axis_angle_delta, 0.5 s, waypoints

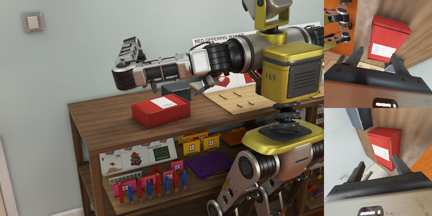R 409 98 172, 69 39 -61, -64 -7 -76, 79. L 459 280 177, 5 -34 -94, 99 11 1, 80. Base. Camera -946 897 718, 83 -40 -38, -45 -89 -4

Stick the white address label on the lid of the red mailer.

right position: 0.1 -0.4 0.5; rotation: -0.03 1.00 0.01 1.6
left position: -0.3 1.0 0.7; rotation: 0.41 0.57 -0.71 0.7
base: 0.0 0.0 0.0
